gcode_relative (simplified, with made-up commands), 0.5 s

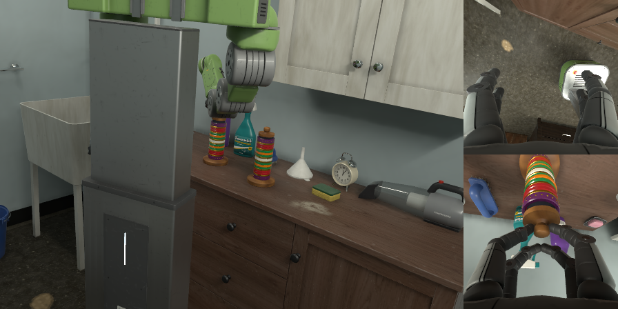R 707 143 237, 58 1 -82, 0 100 1, 20, tips 19 -16 147, 18 20 147, -18 6 143, -18 -6 143. L 365 479 59, 0 0 -100, 0 -100 0, 126, tips 18 74 147, 18 -74 147, -18 -74 147, -18 74 147. Base. Camera -987 -582 646, 89 34 -31, 39 -92 9

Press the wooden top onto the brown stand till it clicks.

T1 G91 G1 X-12.4 Y-0.4 Z12.3 A0.0 B0.0 C0.0 S29.2
T1 M100 (thumb) 0.3 -11.7 2.0
T1 M100 (index) 0.0 14.7 2.2
T1 M100 (middle) 0.0 13.6 3.1
T1 M100 (ring) 0.0 -13.6 3.2
